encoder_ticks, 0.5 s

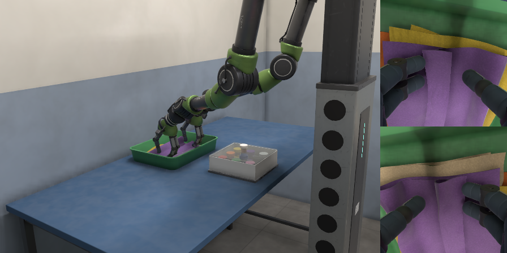R joints -17 9 62 -37 -25 -133, 585 -104 44, 21 0 -98, -98 3 -21, 39, tips 0 -29 146, 12 28 147, -12 28 147. L joints -19 8 63 -41 -28 -127, 576 94 46, 21 0 -98, 98 7 21, 40, tips 0 29 145, 12 -28 147, -12 -28 147. Torso joints 796. Base. Camera -417 1225 555, 58 -77 -26, -80 -59 -3
1853,2151,2752,1625,1763,532,39,0,-29,146,12,28,147,-12,28,147,1830,2140,2770,1587,1733,600,40,0,29,145,12,-28,147,-12,-28,147,796,0,0,2048

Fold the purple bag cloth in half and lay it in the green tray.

1843,2115,2795,1622,1753,538,40,0,-29,146,12,28,146,-12,28,147,1819,2103,2814,1582,1722,608,40,0,30,145,12,-28,147,-12,-28,147,796,0,0,2048
